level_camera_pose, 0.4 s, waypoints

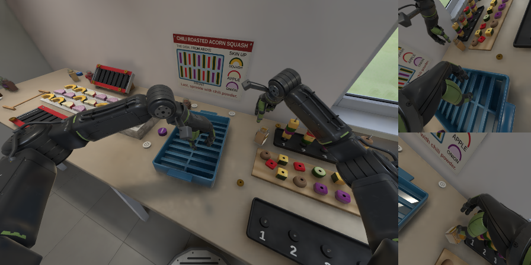R 260 385 500, 0 100 -1, 28 1 96, 37, tips 15 21 125, 24 72 125, 6 73 126, -10 41 66, -22 39 60. L 7 386 336, -1 100 0, -89 -1 -46, 36, tips 16 -21 124, 24 -72 125, 6 -72 126, -10 -40 66, -21 -39 60. Base. Head 0 44. Camera 513, 0 70 72, 100 0 0
R565596375500600499528501596037t500500500i500500500m500500500r500500500l500500500 L502596334499600500411499454036t500500500i500500500m500500500r500500500l500500500 B500500500 E500500

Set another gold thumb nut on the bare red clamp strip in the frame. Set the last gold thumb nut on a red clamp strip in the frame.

R591602387500600499571501571037r500500499 L527603320500600500403500475036
